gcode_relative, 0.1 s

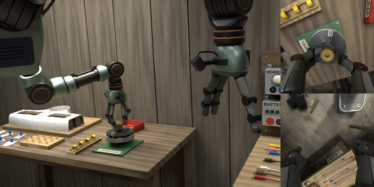R 447 -431 1121, 0 0 -100, 0 100 0, 126, tips 0 -75 146, 12 74 147, -12 74 147. L 464 363 905, 0 0 -100, 97 26 0, 28, tips 0 25 145, 12 -19 147, -12 -21 148. Base. Camera 28 -981 1323, 37 91 -21, 92 -39 -7

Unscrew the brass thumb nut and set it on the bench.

T2 G91 G1 X0.0 Y0.0 Z0.0 A0.0 B0.0 C0.0 S9.4
T2 M100 (thumb) 0.0 -9.7 -4.6
T2 M100 (index) 0.0 7.2 -2.5
T2 M100 (middle) 0.0 7.3 -3.1
